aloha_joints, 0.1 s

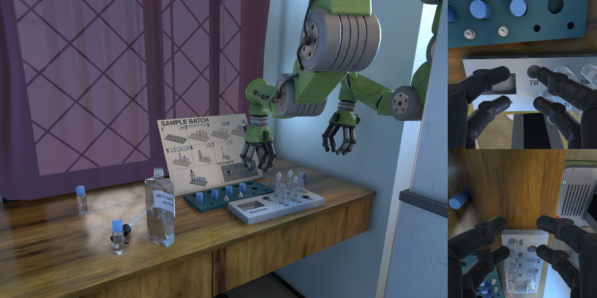R joints 18 -18 45 78 138 140 -72, 418 -260 921, -2 21 -98, -100 -5 1, 30, tips 18 -23 146, 18 23 146, -18 23 147, -18 -23 147. L joints -19 -14 56 52 142 114 -112, 463 66 884, 0 0 -100, -5 -100 0, 26, tips 18 21 147, 18 -21 147, -18 -21 147, -18 21 146. Torso joints 834. Base. Camera -347 646 1206, 85 -47 -25, -48 -88 1
[-0.330, -0.249, 0.975, 0.902, 2.486, 1.995, -1.948, 0.21, 0.018, 0.021, 0.147, 0.018, -0.021, 0.147, -0.018, -0.021, 0.147, -0.018, 0.021, 0.146, 0.321, -0.319, 0.782, 1.363, 2.403, 2.441, -1.254, 0.24, 0.018, -0.023, 0.146, 0.018, 0.023, 0.146, -0.018, 0.023, 0.147, -0.018, -0.023, 0.147, 0.834, 0.000, 0.000, 0.000]

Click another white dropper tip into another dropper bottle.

[-0.250, -0.137, 0.872, 0.785, 2.566, 1.831, -1.917, 0.21, 0.018, 0.021, 0.147, 0.018, -0.021, 0.147, -0.018, -0.021, 0.147, -0.018, 0.020, 0.146, 0.321, -0.310, 0.765, 1.373, 2.399, 2.446, -1.257, 0.23, 0.018, -0.023, 0.146, 0.018, 0.023, 0.147, -0.018, 0.023, 0.147, -0.018, -0.022, 0.146, 0.834, 0.000, 0.000, 0.000]
